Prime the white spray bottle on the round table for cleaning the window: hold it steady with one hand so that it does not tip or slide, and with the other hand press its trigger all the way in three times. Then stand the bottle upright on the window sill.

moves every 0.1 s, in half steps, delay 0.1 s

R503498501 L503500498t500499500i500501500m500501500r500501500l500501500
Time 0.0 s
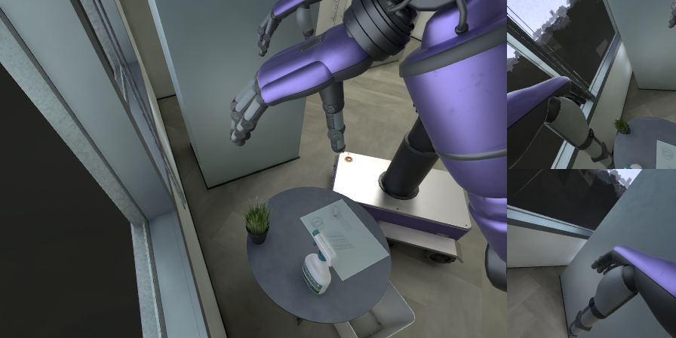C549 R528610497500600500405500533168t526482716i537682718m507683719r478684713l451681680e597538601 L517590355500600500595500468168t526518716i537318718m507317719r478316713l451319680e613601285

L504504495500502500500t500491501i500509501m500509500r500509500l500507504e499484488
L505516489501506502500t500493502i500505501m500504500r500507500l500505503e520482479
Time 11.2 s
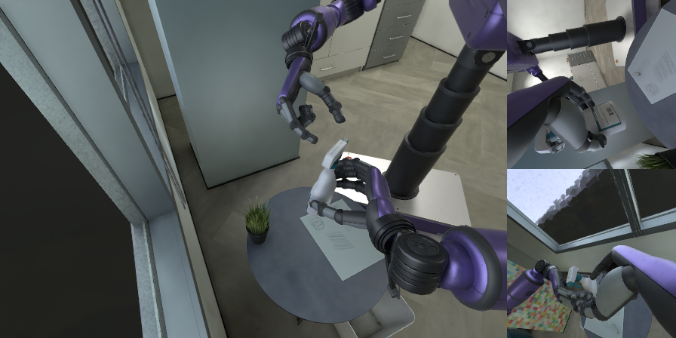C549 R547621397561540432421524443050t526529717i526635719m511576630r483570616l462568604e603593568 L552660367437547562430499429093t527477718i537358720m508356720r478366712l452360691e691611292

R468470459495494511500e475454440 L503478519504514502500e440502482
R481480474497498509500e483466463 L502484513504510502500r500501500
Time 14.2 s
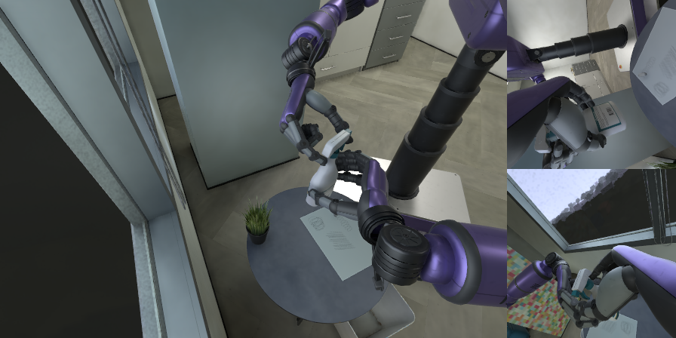C549 R551625380562543435424514437050t526529717i526635719m511576630r483570616l462568604e596583552 L552657371443546568423500436093t526477718i537358720m508356720r478366712l452360691e682610288

R504498499
hold
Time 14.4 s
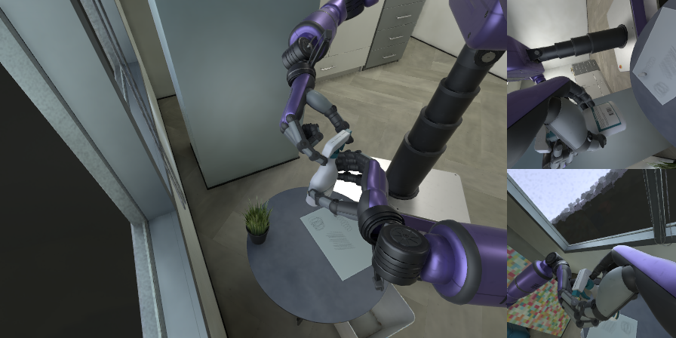C549 R551625380562543435424514437050t526529717i526635719m511576630r483570616l462568604e596583552 L552657371443546568423500436093t526477718i537358720m508356720r478366712l452360691e682610288

hold
hold
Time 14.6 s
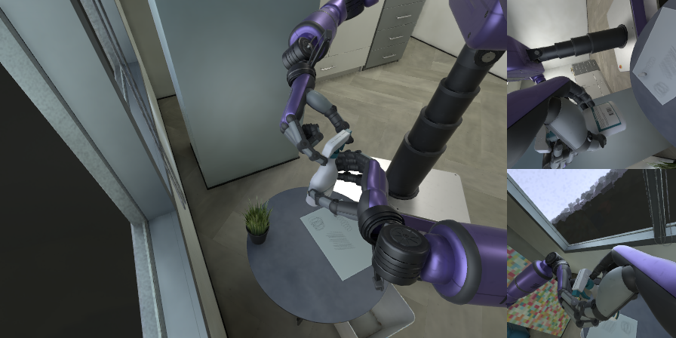C549 R551625380562543435424514437050t526529717i526635719m511576630r483570616l462568604e596583552 L552657371443546568423500436093t526477718i537358720m508356720r478366712l452360691e682610288

Rt500509500i500492500
R502498499t500513500i500488500
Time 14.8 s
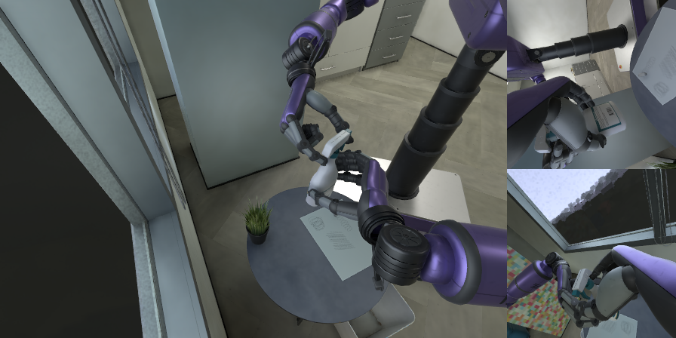C549 R551625380562543435424514437050t526530717i526635719m511576630r483570616l462568604e596583552 L552657371443546568423500436093t526477718i537358720m508356720r478366712l452360691e682610288

R501498497t500512500i500488500
Rt500510500i500488500
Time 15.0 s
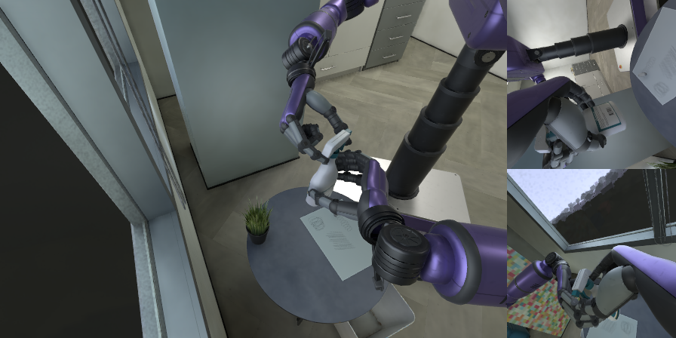C549 R551625380562543435424514437037t527539718i527626720m511576630r483570616l462568604e596583552 L552657371443546568423500436093t526477718i537358720m508356720r478366712l452360691e682610288

R501496497t500504499i500494499m500500499r500500499l501500499
Rt501517496i502481496m500500495r500501496l501501496
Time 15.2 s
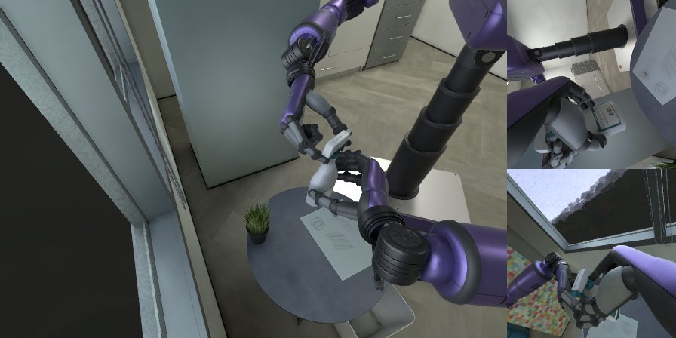C549 R551625379562543435424514437035t526539718i526625720m511576630r483570616l462568604e596583551 L552657371443546568423500436093t527477718i537359720m508356720r478366712l452360691e682610288

R501498497t502531492i504470491m500499494r500500495l501501495
Rt503535491i504467490m500499494r500500495l501501496
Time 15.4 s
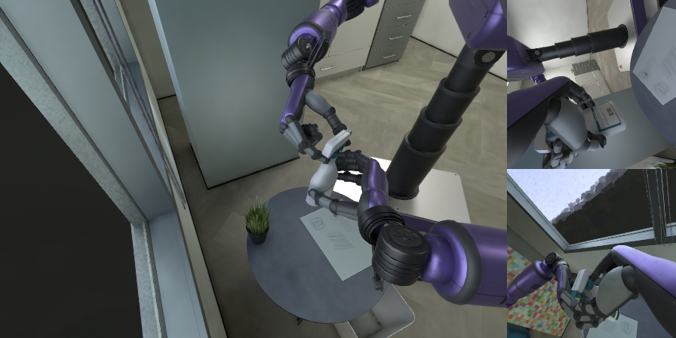C549 R551625379562543435424514437032t526541717i527622719m511576627r483571613l463569602e596583551 L552657371443545568423500436093t526477718i537358720m508355720r478366712l452360691e682610288

Rt504534491i504467490m500500494r500500495l501501496
Ri504468491m500500494r500501495l501501496
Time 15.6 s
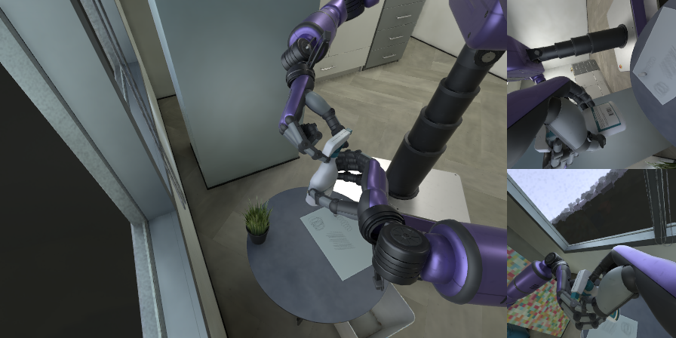C549 R551626379562543435424514437025t525545716i527618718m511575623r483571610l463570599e596584551 L552657371443546568423500436093t525477718i537358720m508355720r478366712l452360691e683610288

Rm500500495r500501495l501501496
Rm500500495r499501495l500501496 Lt500466495
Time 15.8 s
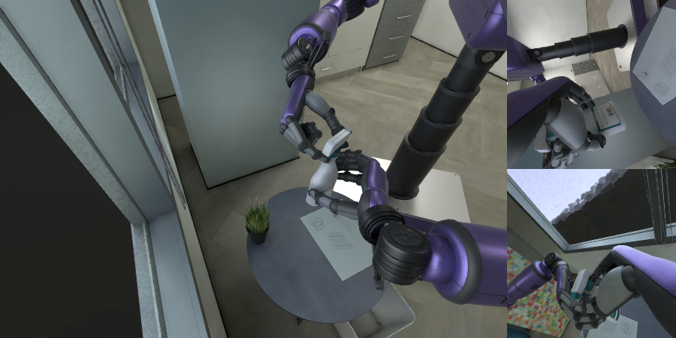C549 R551626379562543435424514437025t525546716i526619718m511576619r483571607l463571596e596584551 L552657371443546568423500436093t525477718i537358720m508355720r478366712l452360691e683609288

Rm500500495r499501495l500501496
Rm500501495r499501495l500501496
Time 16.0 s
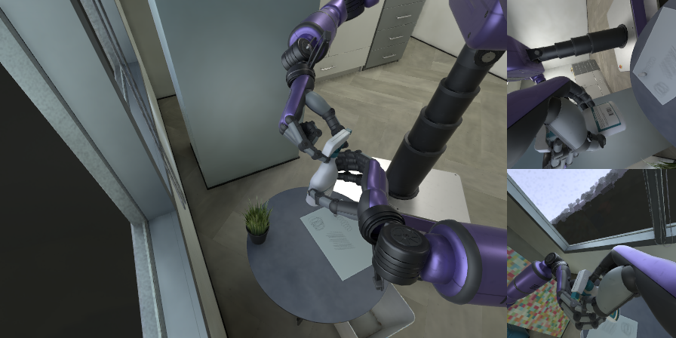C549 R551626379562543434424514437025t525546716i526619718m511576616r483571604l463571594e596584551 L552657371443546568423500436093t525476718i537358720m508355720r478366712l452360691e683610288

Rm500501496l500501496
Rm500502497r500502497l500501497
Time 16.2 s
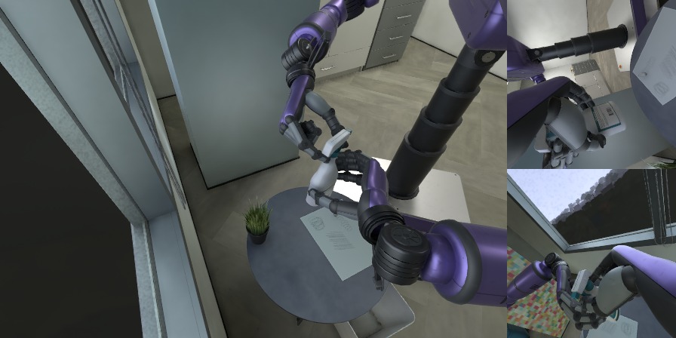C549 R551626379562543434424514437025t525546716i526619718m511576613r483572601l462572592e596584551 L552657371443546568423500436093t525476718i537358720m508355720r478366712l452360691e683610288

hold
Rt505532491m500502499r500503498
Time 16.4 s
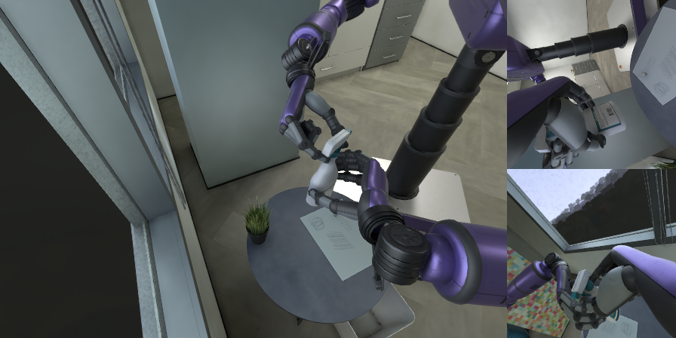C549 R551626379562543434424514437026t525546716i526619718m511577611r483573599l462573589e596584551 L552657371443546568423500436093t525476718i537358720m508355720r478366712l452360691e683609288

hold
Rt504524494i504475494
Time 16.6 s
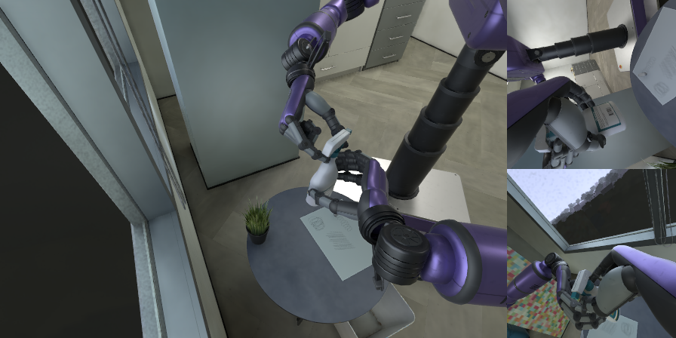C549 R551626379562543434424514437026t525546716i526619718m511579610r483574598l462573589e596584551 L552657371443546568423500436093t525476718i537358720m508355720r478366712l452360691e683609288

R504496502t501508498i501492498m500499500r500499500
R505496504t500499500i500501500
